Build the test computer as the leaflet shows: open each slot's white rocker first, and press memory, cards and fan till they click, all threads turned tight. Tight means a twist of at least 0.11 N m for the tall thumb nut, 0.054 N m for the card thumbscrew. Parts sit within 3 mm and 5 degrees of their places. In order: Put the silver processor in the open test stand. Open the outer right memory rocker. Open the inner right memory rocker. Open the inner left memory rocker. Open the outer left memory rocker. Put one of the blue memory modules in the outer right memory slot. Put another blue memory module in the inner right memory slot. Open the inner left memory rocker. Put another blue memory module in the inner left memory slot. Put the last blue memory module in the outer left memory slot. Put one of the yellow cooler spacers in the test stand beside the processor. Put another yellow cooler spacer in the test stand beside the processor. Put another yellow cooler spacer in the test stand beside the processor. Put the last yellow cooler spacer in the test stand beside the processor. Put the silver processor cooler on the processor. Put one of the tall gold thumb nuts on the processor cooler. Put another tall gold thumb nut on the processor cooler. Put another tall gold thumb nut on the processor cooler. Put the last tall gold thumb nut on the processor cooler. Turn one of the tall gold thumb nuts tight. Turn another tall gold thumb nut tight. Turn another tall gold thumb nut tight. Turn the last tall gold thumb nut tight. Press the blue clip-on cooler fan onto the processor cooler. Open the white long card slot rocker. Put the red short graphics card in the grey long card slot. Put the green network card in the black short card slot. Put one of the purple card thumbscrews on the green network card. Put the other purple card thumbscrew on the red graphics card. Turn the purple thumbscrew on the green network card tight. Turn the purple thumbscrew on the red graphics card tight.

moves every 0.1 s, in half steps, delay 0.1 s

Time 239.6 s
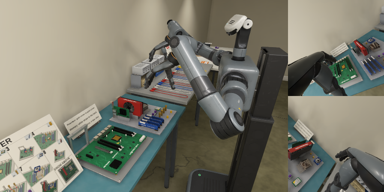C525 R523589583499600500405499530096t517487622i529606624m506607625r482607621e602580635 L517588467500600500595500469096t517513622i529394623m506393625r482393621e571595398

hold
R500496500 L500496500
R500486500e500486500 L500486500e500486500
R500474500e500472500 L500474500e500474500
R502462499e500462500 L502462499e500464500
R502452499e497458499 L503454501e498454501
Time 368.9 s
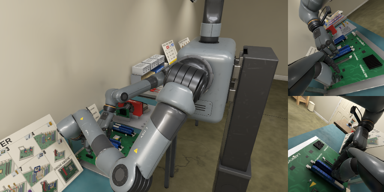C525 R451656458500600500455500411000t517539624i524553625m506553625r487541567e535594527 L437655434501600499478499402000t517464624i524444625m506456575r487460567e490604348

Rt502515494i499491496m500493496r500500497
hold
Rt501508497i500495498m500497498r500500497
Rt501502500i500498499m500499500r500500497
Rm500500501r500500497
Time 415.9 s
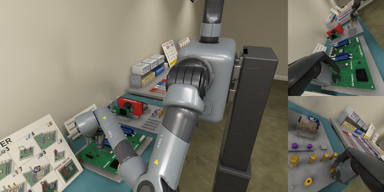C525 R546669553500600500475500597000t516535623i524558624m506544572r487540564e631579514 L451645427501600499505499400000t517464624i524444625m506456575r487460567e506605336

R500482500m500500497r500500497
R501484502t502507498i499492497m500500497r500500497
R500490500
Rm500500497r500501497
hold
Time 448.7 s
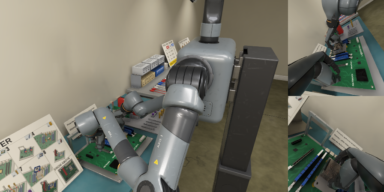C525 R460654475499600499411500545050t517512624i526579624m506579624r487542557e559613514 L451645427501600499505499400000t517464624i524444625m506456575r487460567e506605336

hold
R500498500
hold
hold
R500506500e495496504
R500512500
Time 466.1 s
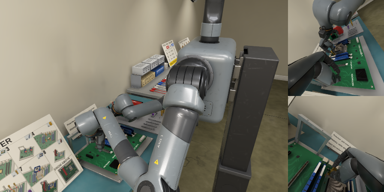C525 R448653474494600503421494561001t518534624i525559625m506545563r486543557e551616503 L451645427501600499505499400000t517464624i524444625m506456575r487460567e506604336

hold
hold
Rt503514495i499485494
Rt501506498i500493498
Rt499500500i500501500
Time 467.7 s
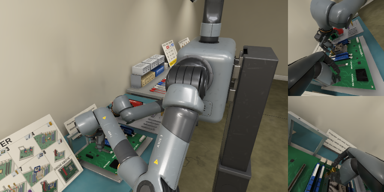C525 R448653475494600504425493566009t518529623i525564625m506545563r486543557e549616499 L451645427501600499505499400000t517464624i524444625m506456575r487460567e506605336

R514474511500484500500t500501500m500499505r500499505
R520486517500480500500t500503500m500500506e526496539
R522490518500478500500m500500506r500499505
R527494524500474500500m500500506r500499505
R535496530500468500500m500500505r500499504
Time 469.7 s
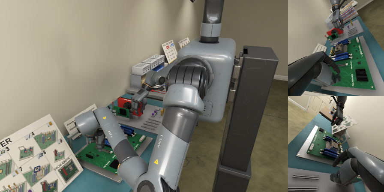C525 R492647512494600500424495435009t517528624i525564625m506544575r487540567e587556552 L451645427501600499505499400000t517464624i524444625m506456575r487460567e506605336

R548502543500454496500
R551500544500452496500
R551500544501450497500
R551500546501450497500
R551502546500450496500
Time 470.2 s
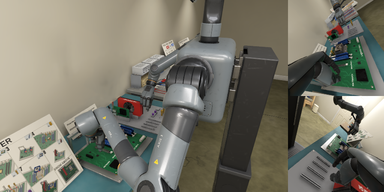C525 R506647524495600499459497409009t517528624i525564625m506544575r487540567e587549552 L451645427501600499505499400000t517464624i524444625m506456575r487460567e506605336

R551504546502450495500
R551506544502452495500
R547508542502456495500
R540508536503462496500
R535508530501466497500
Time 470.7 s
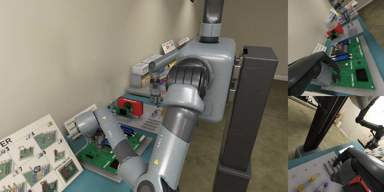C525 R520648536498600499502499400009t517528624i525564625m506544575r487540567e587549552 L451645427501600499505499400000t517464624i524444625m506456575r487460567e506605336

R527510523501472497500
R520514517503480496500
R515516513501484497500
R510518511502486499500
hold
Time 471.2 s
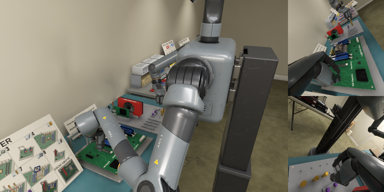C525 R527651542500600499526499403009t517528624i525564625m506544575r487540567e586552552 L451645427501600499505499400000t517464624i524444625m506456575r487460567e506605336

R503502501
hold
hold
hold
hold
R500516500
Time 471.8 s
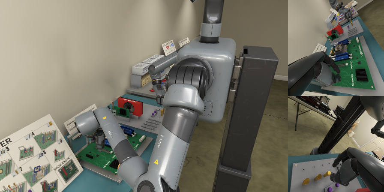C525 R527653543500600500529500404009t517528624i525564625m506544575r487540567e586553552 L451645427501600499505499400000t517464624i524444625m506456575r487460567e506605336

R499532498t500499500i500501500e487516502
R499534498e489518501
R498530501500500500500
R501528497
R502524499
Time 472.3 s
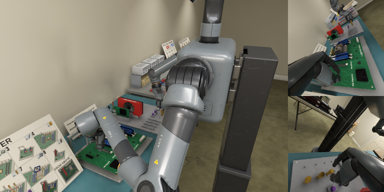C525 R527660543500600500529500404011t517527624i525565625m506544575r487540567e584557552 L451645427501600499505499400000t517464624i524444625m506456575r487460567e506605336

R500514500
R500504500
hold
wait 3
Rt500507500i499494500
hold
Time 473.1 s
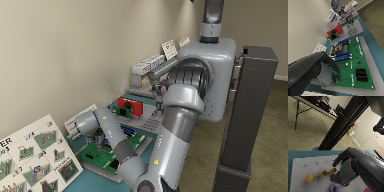C525 R527663542500600500529500404011t517527624i525565625m506544575r487540567e583560552 L451645427501600499505499400000t517464624i524444625m506456575r487460567e506605336

Ri499494500
Rt500506500i499493500
Rt501505498i500495498
Rt501511496i499490495m500500497r500500498
Rt502516494i499485493r500500497
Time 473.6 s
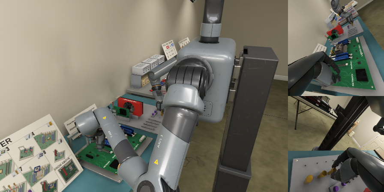C525 R527663542500600500529500404002t516533624i525559626m506544575r487540567e583560552 L451645427501600499505499400000t517464624i524444625m506456575r487460567e506605336

Rm500500497
R500496500t504515495i499485494m500500497r500500497
R500488500m500500497r500500497
R500484500m500500497r500500497
R500482500m500500497r500500497
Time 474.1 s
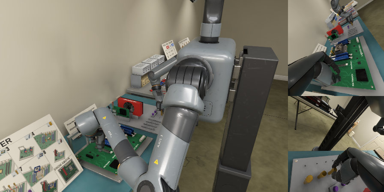C525 R527662542500600500529500404000t515535623i525559625m506544570r487540562e584559552 L451645427501600499505499400000t517464624i524444625m506456575r487460567e506605336

R500486500
Rm500500497r500501497
hold
Rt505514495m500500497r500501498
hold
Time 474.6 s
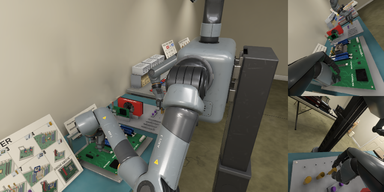C525 R527659543500600500529500404000t515535623i525559625m506544566r487541558e584557552 L451645427501600499505499400000t517464624i524444625m506456575r487460567e506605336

hold
Rm500501499r500501499
hold
R501500497
hold
hold
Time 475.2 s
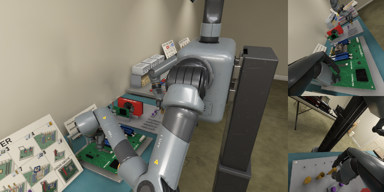C525 R527659542500600500529500404000t515535623i525559625m506545563r486542556e584557552 L451645427501600499505499400000t517464624i524444625m506456575r487460567e506605336

hold
R496478497
R493458495
R489454492t506515496r500501500
R486460489
R479464484
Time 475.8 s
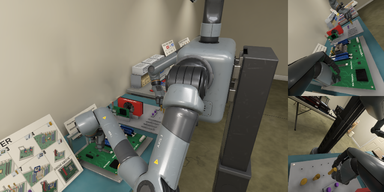C525 R526652541500600500529500404000t515535623i525559625m506545563r486543556e585553552 L451645427501600499505499400000t517464624i524444625m506456575r487460567e506605336

R472468480
R468474476
R464478471497500499500
R457480467
R450486462
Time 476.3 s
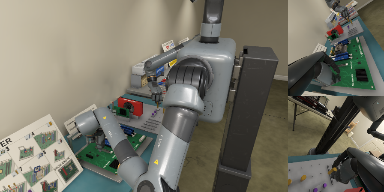C525 R518644535501600500529499404001t516535624i525559625m506545563r486543556e583552553 L451645427501600499505499400000t517464624i524444625m506456575r487460567e506605336

R441490456
R435494449e452530501
R425498443
R417498436500500500500 L500500500
R415500435
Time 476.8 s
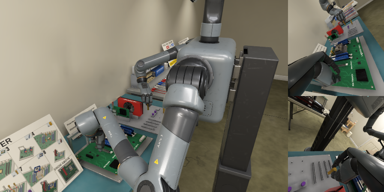C525 R502642523501600499529499404001t517535624i525559625m506545563r486543556e571561553 L451645427500600499505499400000t517464624i524444625m506456575r487460567e506605336

R415500435
R417500434
R415498435498500501500e417528471
R415500435e416522465
R417500434e417522458
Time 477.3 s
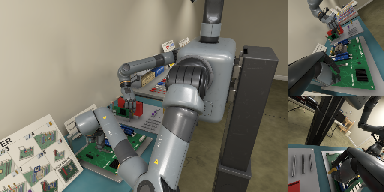C525 R478642505502600499529499404001t517535624i525559625m506545563r486543556e549572547 L451645427501600499505499400000t517464624i524444625m506456575r487460567e506605336

R421504438e420516454
R426506445
R442506455
R459510466
R472516478
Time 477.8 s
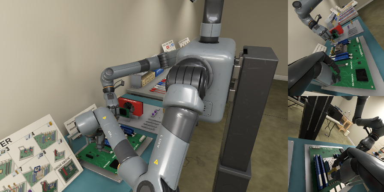C525 R457643489502600499530498404001t517535624i525559625m506545563r486543556e529576535 L451645427501600499505499400000t517464624i524444625m506456575r487460567e506605336

R480522485500500500500
R490528494
R498528496
R502518499
hold
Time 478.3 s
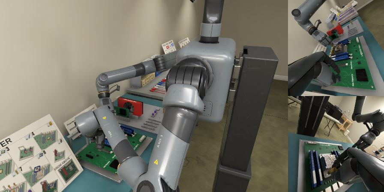C525 R453649485502600499529498404001t517535624i525559625m506545563r486543556e523579529 L451645427501600499505499400000t517464624i524444625m506456575r487460567e506605336

hold
hold
hold
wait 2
R499506503501500502500
R499514503500500504500
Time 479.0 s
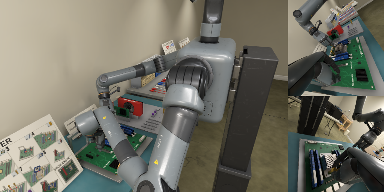C525 R453650485502600499529499404001t517535624i525559625m506545563r486543556e523580529 L451645427501600499505499400000t517464624i524444625m506456575r487460567e506605336

R500518500500500504500
R500516500
R500510500
hold
hold
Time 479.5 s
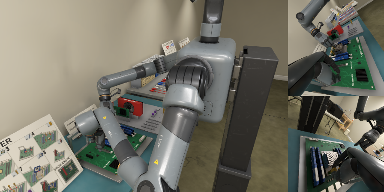C525 R452654486500600499530499404001t517535624i525559625m506545563r486543556e524581528 L451645427501600499505499400000t517464624i524444625m506456575r487460567e506605336

R500500500
R500502500500504500500
R500502500500520500500
R499502503500540500500
R500502504500570500500e556504542
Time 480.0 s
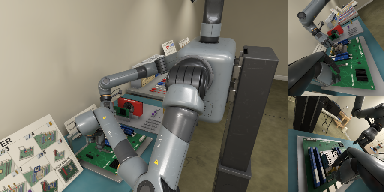C525 R452654486500600500519500402001t517535624i525559625m506545563r486543556e526582529 L451645427501600499505499400000t517464624i524444625m506456575r487460567e506605336

R500502504500594500500
R503502505500598500500
R503504505500596500500e581528525
R502504504500594500500
R504502503499592503500e574558488
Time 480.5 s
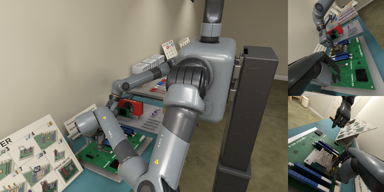C525 R453654486500600501439501421000t517535623i525559625m506545563r486543556e544585539 L451645427501600499505499400000t517464624i524444625m506456575r487460567e506605336

R504502503499594503500
R503502501501602502500
R504502500501606502500
R504502500501608502500
R503502501503608501500
